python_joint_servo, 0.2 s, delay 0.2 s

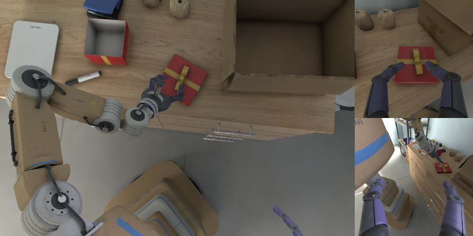R joints 81 45 -69 107 -55 41 152, 321 -68 1150, -31 83 -46, 94 33 -4, 126, tips 0 -74 146, 0 74 147. L joints 43 71 -90 123 14 -65 -174, 420 411 919, 73 24 -64, 37 -92 8, 45, tips 0 33 147, 0 -29 147. Torso joints 567. Camera 285 210 1877, 8 10 -99, 78 -62 0
right.servo_j([1.417, 0.777, -1.212, 1.861, -0.963, 0.708, 2.658])
right.gripper.move(0.126)
right.move_thumb(0.000, -0.074, 0.146)
right.move_index(0.000, 0.074, 0.147)
left.servo_j([0.758, 1.245, -1.563, 2.154, 0.242, -1.141, -3.029])
left.gripper.move(0.045)
left.move_thumb(0.000, 0.033, 0.147)
left.move_index(0.000, -0.029, 0.147)
torso.move(0.567)

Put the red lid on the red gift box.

left.servo_j([1.185, 1.127, -2.122, 2.087, 0.438, -1.194, -3.023])
left.gripper.move(0.039)
left.move_thumb(0.000, 0.029, 0.147)
left.move_index(0.000, -0.028, 0.147)
